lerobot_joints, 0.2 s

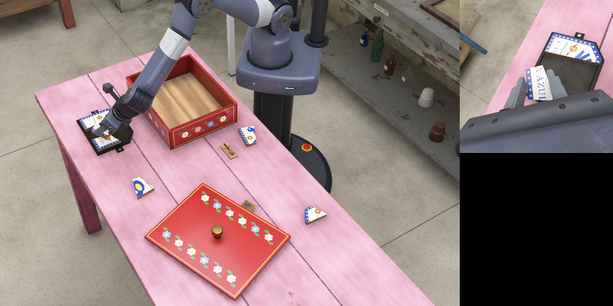R joints 38 64 68 -62 43 -72, 466 -486 80, -11 -68 -72, -99 17 -1, 40. Torso joints 545. Base. Camera 1728 186 1363, -68 -14 -72, -19 98 -1
{"j1.pos": 37.8, "j2.pos": 63.7, "j3.pos": 68.0, "j4.pos": -62.4, "j5.pos": 43.1, "j6.pos": -72.1, "grip.pos": 36, "t1.pos": 545.2, "forward.pos": 0.0, "left.pos": 0.0, "turn_left.pos": 0.0}

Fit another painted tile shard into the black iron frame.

{"j1.pos": 39.9, "j2.pos": 67.6, "j3.pos": 58.9, "j4.pos": -51.5, "j5.pos": 53.0, "j6.pos": -72.5, "grip.pos": 27, "t1.pos": 545.2, "forward.pos": 0.1, "left.pos": -0.1, "turn_left.pos": 0.0}
